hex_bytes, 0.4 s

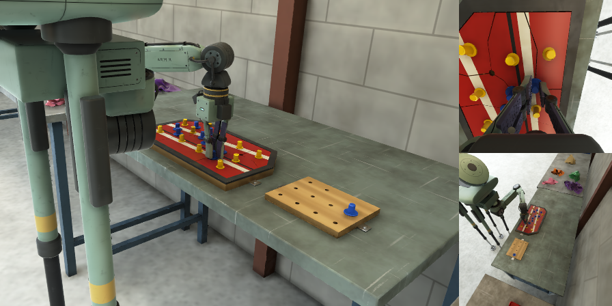R -20 402 1011, 0 100 0, -76 0 -65, 13. Base. Camera 446, 2 37 93, 100 -6 0

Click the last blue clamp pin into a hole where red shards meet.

80B7FA7B1800800800CE6800800800
